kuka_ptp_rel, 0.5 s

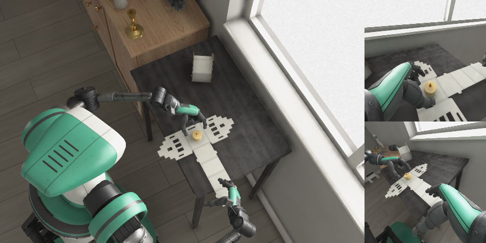R joints 15 42 28 109 95 -99 17, 425 -311 878, -32 69 -64, 95 28 -17, 96, tips 15 -12 123, 21 106 124, 4 106 125, -13 107 121, -28 104 102. L joints 60 26 -46 104 54 -62 47, 554 -63 852, -15 -57 -81, -94 33 -6, 46, tips 15 -5 124, 15 -88 125, 6 -44 74, -10 -40 66, -21 -39 59. Torso joints 146. Base. Camera 37 -542 2450, 28 31 -91, 76 -65 2

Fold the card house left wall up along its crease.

R: PTP_REL {A1 0.00, A2 0.00, A3 -0.01, A4 0.05, A5 -0.01, A6 0.01, A7 0.04}
L: PTP_REL {A1 7.21, A2 -5.83, A3 -8.82, A4 -0.85, A5 -7.04, A6 -4.09, A7 -8.61}
L: GRIP(46.0)
